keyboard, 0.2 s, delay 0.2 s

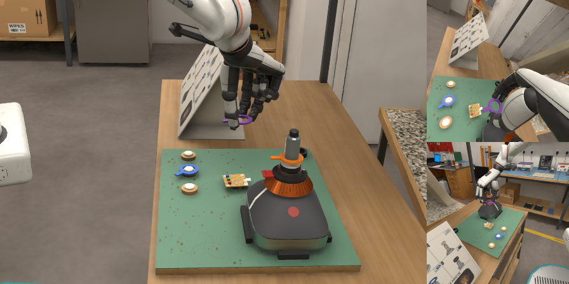R 76 504 1093, -1 100 1, 54 0 84, 37, tips 21 36 176, 34 94 178, 9 95 177, -15 61 79, -31 59 72. Base. Camera 720, 1 46 89, 100 -3 0

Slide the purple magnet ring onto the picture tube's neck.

> d26 r19 s35 e2 x15
